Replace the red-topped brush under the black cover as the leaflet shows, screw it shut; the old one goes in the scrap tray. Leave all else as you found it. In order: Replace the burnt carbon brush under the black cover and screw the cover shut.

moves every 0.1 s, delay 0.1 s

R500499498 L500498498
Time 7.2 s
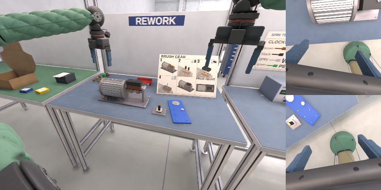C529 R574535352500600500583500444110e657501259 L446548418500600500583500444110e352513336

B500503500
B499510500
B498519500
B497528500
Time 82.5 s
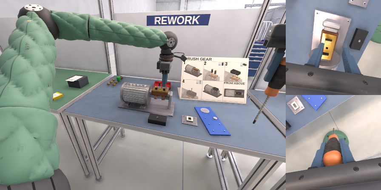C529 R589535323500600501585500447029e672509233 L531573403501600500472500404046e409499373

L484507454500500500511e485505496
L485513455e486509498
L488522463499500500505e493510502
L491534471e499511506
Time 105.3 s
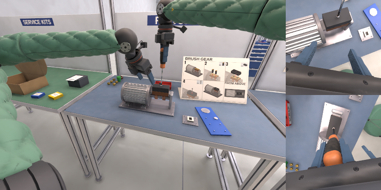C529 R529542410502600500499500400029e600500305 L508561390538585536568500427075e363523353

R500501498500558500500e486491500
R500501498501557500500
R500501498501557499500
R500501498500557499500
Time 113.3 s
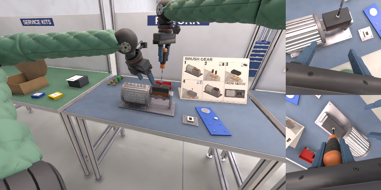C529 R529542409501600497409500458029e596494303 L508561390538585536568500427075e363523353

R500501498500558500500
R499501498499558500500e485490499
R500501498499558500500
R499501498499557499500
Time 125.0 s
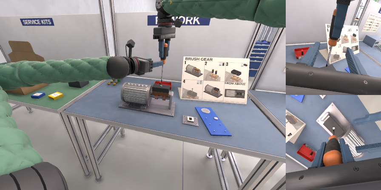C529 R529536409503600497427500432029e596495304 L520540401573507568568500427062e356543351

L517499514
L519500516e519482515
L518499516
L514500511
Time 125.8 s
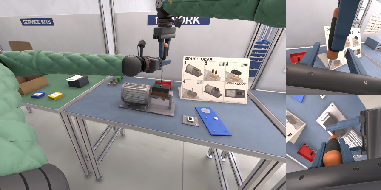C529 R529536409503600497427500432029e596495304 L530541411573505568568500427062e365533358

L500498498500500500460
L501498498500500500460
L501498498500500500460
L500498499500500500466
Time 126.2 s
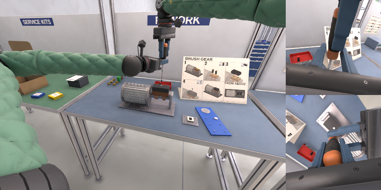C529 R529536409503600497427500432029e596495304 L530541411573505568568500427027e366532358

hold
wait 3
R501498498500500500526
hold
hold
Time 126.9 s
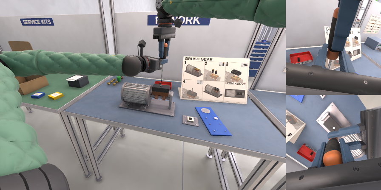C529 R529536409503600497427500432033e596495304 L530541411573505568568500427027e366532358

L500498498
hold
hold
R500496498
R500491498
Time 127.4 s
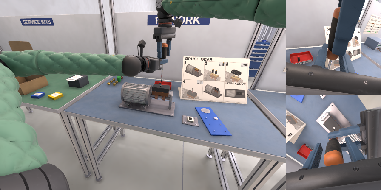C529 R529536409503600497427500432055e595495304 L530541411573505568568500427027e365533358

R500482498501500501500
R500471498
R500464498502500502500
R499462498502500502500e482492501
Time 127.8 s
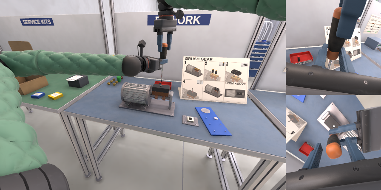C529 R529527409502600498427500432055e594493303 L530541411573505568568500427027e365533358

R500467498 L498498496
R500477498501500501500 L494498492
R500488499 L485498485
R501494499 L475497477499500501500
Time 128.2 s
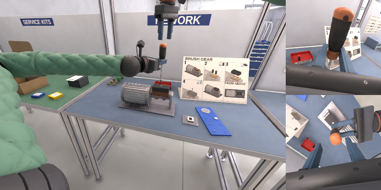C529 R529515409500600500427500432055e590488301 L527541408573505568568500427027e362536356

L467496480497499503500
R500498497 L463498494494499506500
L464500512491500509500
L469501529489500512500
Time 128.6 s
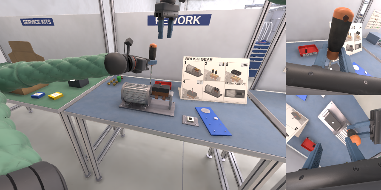C529 R529515409500600500427500432055e591488301 L512541406572517568569500427027e351551347

L473503540487499514500
L474504543486499514500
L473506542486498514500
L472508541485497515500e509481508
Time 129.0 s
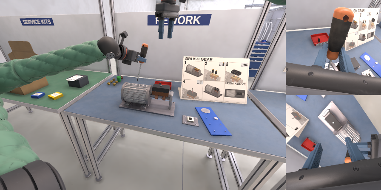C529 R529515409500600500427500432055e591488301 L501543422566541563569499428027e350551346

L471512541484496516500e514473511
L472515540483496516500e515467511
L472516540483495516500e521462514
L472519539482495517500e525461516
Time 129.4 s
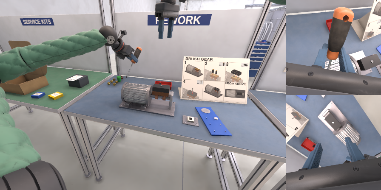C529 R529515409500600500427500432055e591488301 L489550441550569552573498432027e355541349

L473522537483494516500e529463518
L474526535483494515500e532464519
L477532529484494514500e533472521
L480538524485494513500e534479522
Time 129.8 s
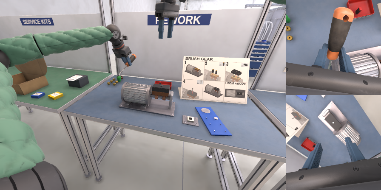C530 R529515409500600500427500432055e591488301 L477561457529590534578498438027e365526355

L483544520486493511500e533487522
L487546515488493509500
L489547512490493508500
L490547510490494507500
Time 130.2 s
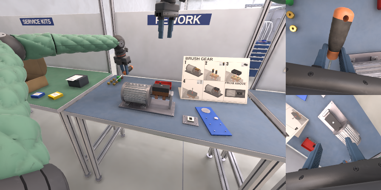C530 R529515409500600500427500432055e591487300 L470584466510598514585499447027e379519364

L490546508490494506500
L493541507492495506500
L494533504495496504500
L497524502497498502500
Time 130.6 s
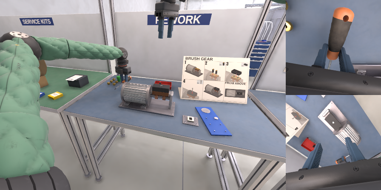C530 R529515409500600500427500432055e591487300 L467601470502600503588500453027e387519370

L498518500498499501500
L499517499499499501500
L500515499
L500513499
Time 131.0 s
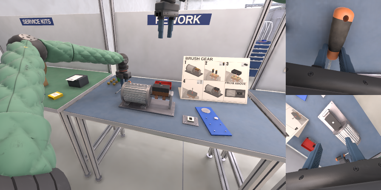C530 R529515409500600500427500432055e591487300 L466611471500600500589500455027e390522373

L500508498
hold
hold
L500500498500500500533
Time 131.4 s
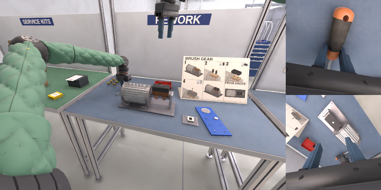C530 R529515409500600500427500432055e591487300 L466614471500600501589500455027e390523373

hold
hold
hold
hold
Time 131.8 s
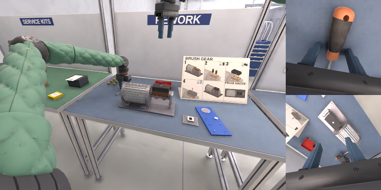C530 R529515409500600500427500432055e590487300 L466614471500600500589500455060e390523373

hold
L500494498
L499489497
L499480496
L498469495e501498500
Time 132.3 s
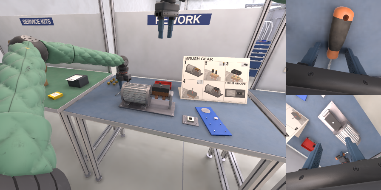C530 R529515409500600500427500432055e591487300 L466612470500600500589500455060e389522372

L498460493
L497454491
L497452491
L497455493
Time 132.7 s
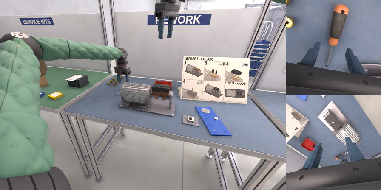C530 R529515409500600500427500432055e591487300 L465595468500600501589500455060e385518368

L498466494
L498476496
L498487497
L500493498
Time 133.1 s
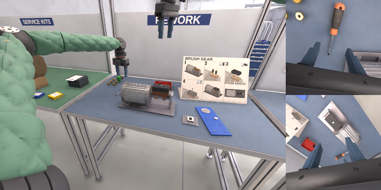C530 R529515409500600500427500432055e590488300 L464582466500600501589500455060e384515366

hold
L500498498
hold
hold
hold
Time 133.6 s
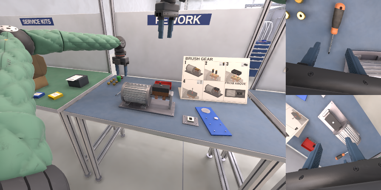C530 R529515409500600500427500432055e591487300 L464582466500600500589500455060e384515366

hold
hold
L500497498
hold
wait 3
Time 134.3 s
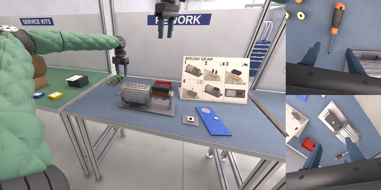C530 R529515409500600500427500432055e591487300 L464582466500600500589500455060e384515366

hold
hold
hold
L500498498
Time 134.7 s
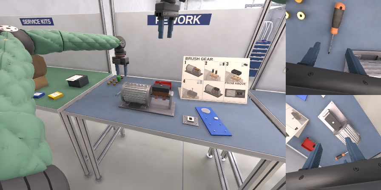C530 R529515409500600500427500432055e591487300 L464582466500600500589500455060e384515366

hold
hold
hold
hold
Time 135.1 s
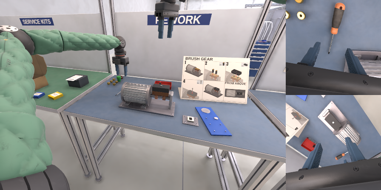C530 R529515409500600500427500432055e591487300 L464582466500600500589500455060e384515366

done
